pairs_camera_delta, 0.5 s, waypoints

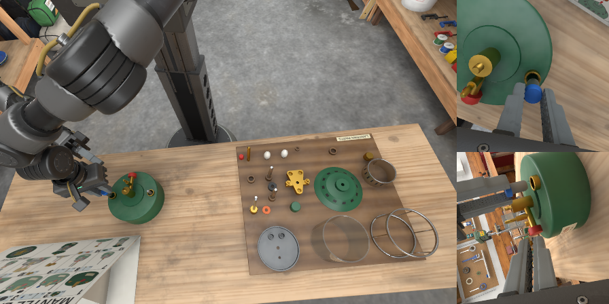R -413 33 700, 83 56 0, -20 29 94, 4. L -369 114 650, 6 44 90, -94 33 -10, 19. Base. Camera 735, -6 -45 -89

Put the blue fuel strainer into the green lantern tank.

R: position x=-1 y=+0 z=+0 rotation rx=+0.0 ry=+0.0 rz=+0.0 grip=+3 | L: position x=+0 y=+2 z=+3 rotation rx=-0.1 ry=+0.0 rz=+0.0 grip=-19 | base forward=+0 left=+0 turn_left=+0.0
